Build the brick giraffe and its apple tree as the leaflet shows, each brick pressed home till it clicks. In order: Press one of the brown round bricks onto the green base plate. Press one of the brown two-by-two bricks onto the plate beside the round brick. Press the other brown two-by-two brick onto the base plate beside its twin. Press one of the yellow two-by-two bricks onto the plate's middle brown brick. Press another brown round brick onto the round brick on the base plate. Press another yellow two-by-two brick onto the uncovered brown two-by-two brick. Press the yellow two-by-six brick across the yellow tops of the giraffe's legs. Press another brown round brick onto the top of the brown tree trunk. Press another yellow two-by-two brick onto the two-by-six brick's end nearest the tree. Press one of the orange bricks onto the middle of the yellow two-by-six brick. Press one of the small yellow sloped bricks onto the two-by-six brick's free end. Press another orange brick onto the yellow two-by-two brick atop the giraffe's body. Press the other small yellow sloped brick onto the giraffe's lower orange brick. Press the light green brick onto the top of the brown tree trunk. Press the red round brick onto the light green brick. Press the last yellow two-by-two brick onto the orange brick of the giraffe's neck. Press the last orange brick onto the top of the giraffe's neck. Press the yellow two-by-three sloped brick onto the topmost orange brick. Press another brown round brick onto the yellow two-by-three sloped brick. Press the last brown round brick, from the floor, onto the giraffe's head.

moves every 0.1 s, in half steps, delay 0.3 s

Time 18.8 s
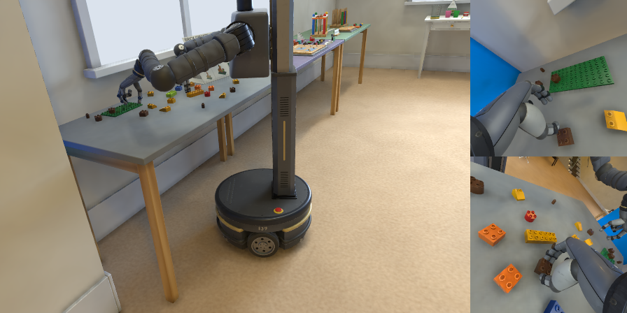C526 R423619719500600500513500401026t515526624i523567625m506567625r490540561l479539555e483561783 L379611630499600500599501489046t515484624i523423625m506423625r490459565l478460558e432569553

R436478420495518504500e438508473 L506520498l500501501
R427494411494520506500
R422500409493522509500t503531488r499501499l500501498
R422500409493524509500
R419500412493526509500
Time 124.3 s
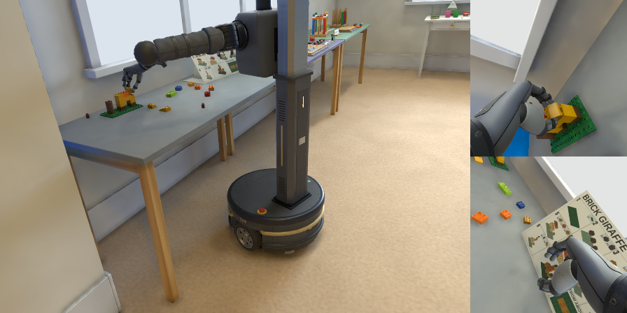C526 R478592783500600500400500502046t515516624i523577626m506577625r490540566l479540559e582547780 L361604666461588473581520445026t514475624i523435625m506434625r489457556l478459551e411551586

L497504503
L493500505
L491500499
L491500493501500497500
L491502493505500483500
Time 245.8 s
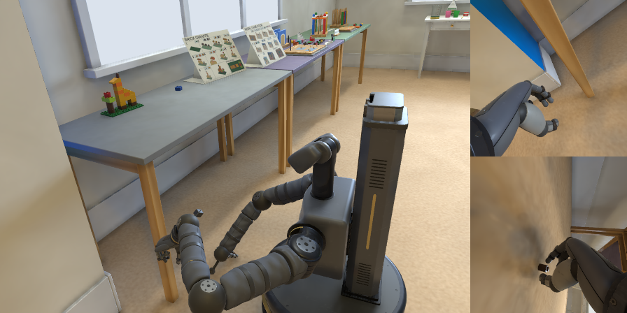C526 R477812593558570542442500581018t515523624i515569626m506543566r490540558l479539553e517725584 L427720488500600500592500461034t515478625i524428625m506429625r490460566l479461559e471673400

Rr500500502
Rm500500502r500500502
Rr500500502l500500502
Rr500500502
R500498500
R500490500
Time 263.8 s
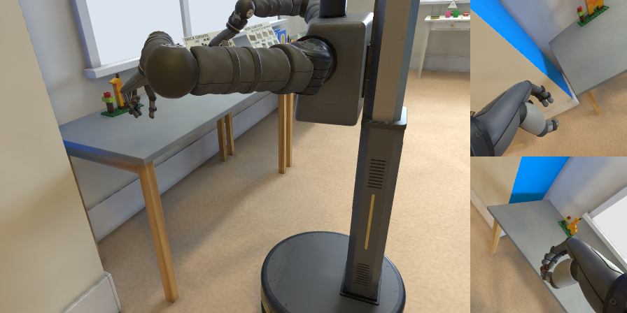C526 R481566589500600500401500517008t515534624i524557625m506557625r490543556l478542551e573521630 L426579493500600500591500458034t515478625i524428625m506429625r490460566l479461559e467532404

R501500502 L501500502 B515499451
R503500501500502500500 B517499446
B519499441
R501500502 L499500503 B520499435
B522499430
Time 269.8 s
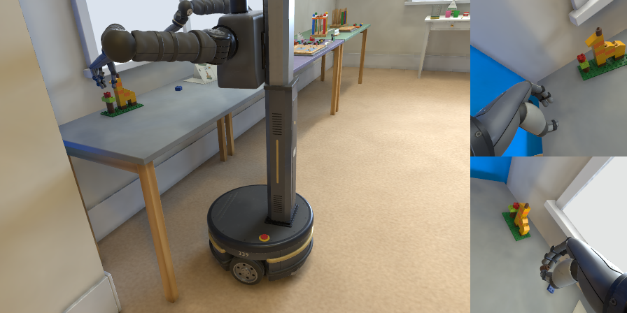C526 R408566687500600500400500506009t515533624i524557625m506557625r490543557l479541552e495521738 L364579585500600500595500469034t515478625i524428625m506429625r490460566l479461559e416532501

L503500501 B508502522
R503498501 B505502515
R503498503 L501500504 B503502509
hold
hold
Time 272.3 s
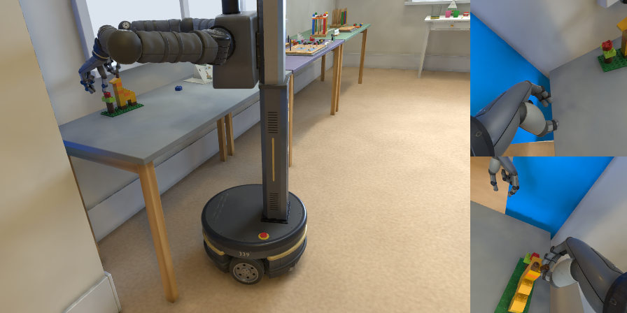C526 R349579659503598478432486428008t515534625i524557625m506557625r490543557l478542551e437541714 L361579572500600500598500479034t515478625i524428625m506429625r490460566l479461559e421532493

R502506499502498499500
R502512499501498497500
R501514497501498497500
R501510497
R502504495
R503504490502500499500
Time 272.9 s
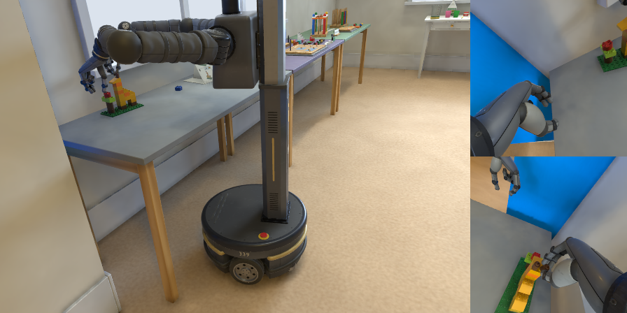C526 R349581659505598479432487427008t515534625i524557625m506557625r490543557l478542551e436541713 L361579572500600500598500479034t515478625i524428625m506429625r490460566l479461559e421532493

R502504489513500502500
R500506487525500504500
R501506489529500505500
R500508494527500503500
R499506496516500503500
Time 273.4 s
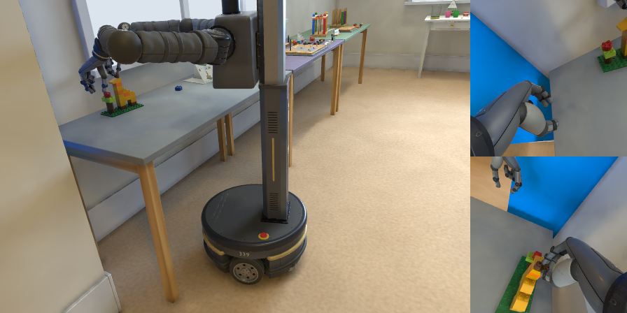C526 R349582657503599488433494426008t515534625i524557625m506557625r490543557l478542551e435539712 L361579572500600500598500479034t515478625i524428625m506429625r490460566l479461559e421532493

hold
hold
R498508501t502512496i498494498
R500512500t503520493i498490496m500493497
R500516500t503524490i498488495m500491496
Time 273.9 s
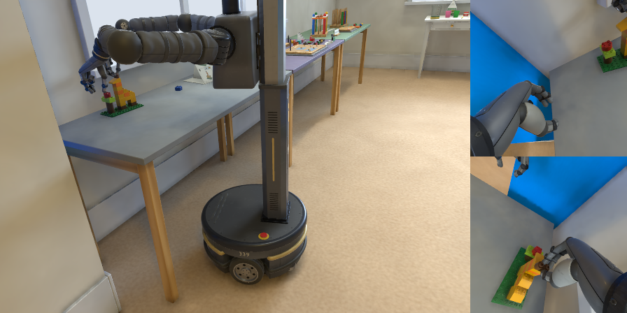C526 R349582657501600501433501426008t515533625i524556625m506556625r490543557l478542551e434535710 L361579572500600500598500479034t515478625i524428625m506429625r490460566l479461559e421532493

R499522503i498488495
Rm499491496
hold
hold
R499508503t501512496i498494498m500496498
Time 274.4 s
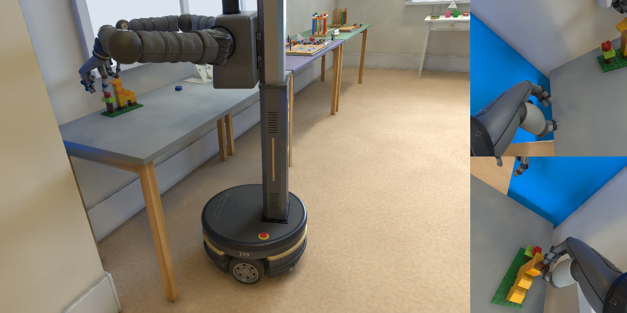C526 R349583657500600500433500426007t515534624i524555625m507556624r490543557l478542551e434536710 L362579572500600500598500479034t515478625i524428625m506429625r490460566l479461559e421532493

R499498504500500500500t500500501i501500500m501500500e503490503
R499498503t500498500i500501500m500502500
R501496502t500498500i500502500m500503500
R503480501t500497500i500503500m500504500
R500458500t500493500i501510500m500510500r500499502l500499501
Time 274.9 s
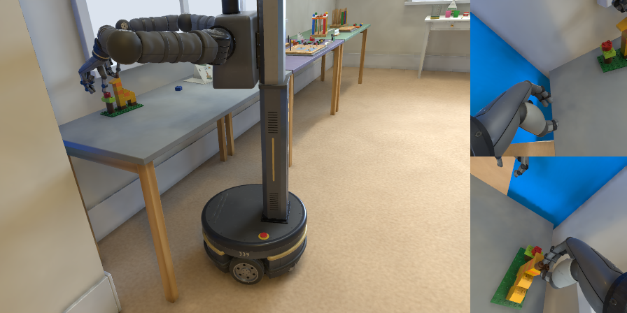C526 R349582657500600501433501426011t515532624i525557625m507557625r490543557l478542551e435534711 L361579572500600500598500479034t515478625i524428625m506429625r490460566l479461559e421532493

R500436500t500485500i500517500m500517500r500499504l500500503
R501422497t500479500i499519500m500522500l500499504
R500420500t500485500i499517500r500497504
R500430500r500498504l501497504e502462487
R500448500l501498503
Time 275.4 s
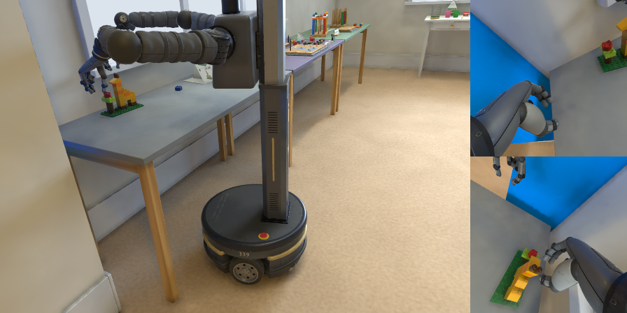C526 R349570657500600500433500426043t515517625i524574625m507576625r490542560l478541554e435529710 L361579572500600500598500479034t515478625i524428625m506429625r490460566l479461559e421532493

R500466500r500500502l501499503
R500482500r500500502
hold
Rr500501501l500500501
hold
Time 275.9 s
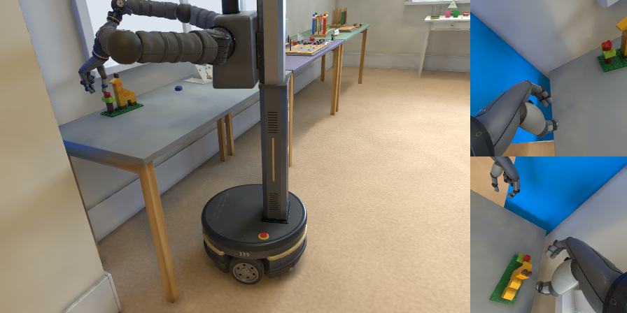C526 R349557657500600500433500426060t515509624i524584625m507584625r490539565l479539559e435523707 L361579572500600500598500479034t515478625i524428625m506429625r490460566l479461559e421532493

hold
hold
hold
hold
hold
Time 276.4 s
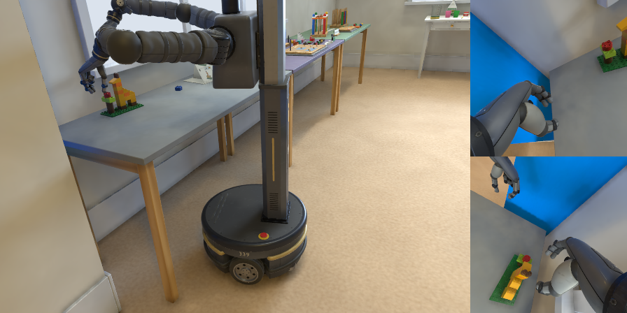C526 R349557657500600500433500426060t515509624i524584625m507584625r491540566l479539560e435523707 L361579572500600500598500479034t515478625i524428625m506429625r490460566l479461559e421532493

hold
hold
hold
hold
hold
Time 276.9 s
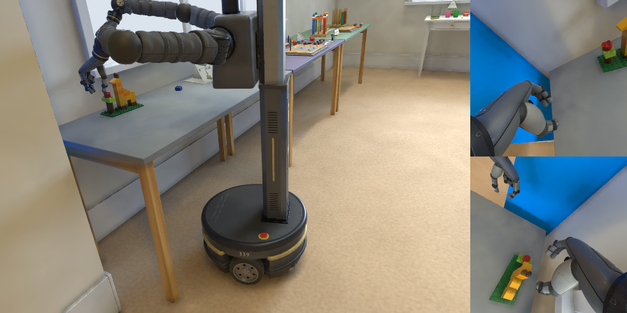C526 R349557657500600500433500426060t515509624i524584625m507584625r491540566l479539560e435523707 L361579572500600500598500479034t515478625i524428625m506429625r490460566l479461559e421532493

done
